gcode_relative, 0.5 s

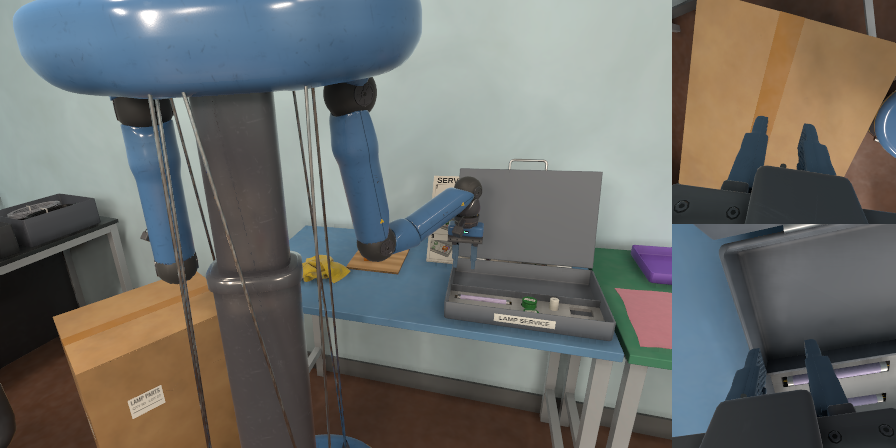R 240 -547 83, -1 0 -100, -41 -91 0, 39. L 442 335 98, 30 9 -95, -71 -64 -28, 31. Base. Camera -852 -120 647, 94 -5 -35, -7 -100 -6

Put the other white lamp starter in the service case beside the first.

T1 G91 G1 X84.7 Y88.1 Z-0.8
